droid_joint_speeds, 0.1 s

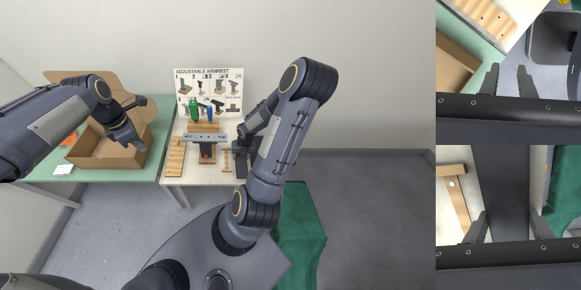R joints 39 22 1 123 -37 27 30, 303 -400 7, 0 0 -100, -59 -81 0, 60. L joints -44 32 -14 80 -3 76 -60, 440 -18 276, -1 -13 -99, -100 5 1, 28. Torso joints 466. Base. Camera 32 -46 697, 48 -36 -80, -60 -80 0

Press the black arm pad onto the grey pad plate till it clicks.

[0.00, 0.00, 0.00, 0.00, 0.00, 0.00, 0.00, 0.56, 0.00, 0.00, 0.00, 0.00, 0.00, 0.00, 0.00, 0.75, 0.000, 0.000, 0.000, 0.00]
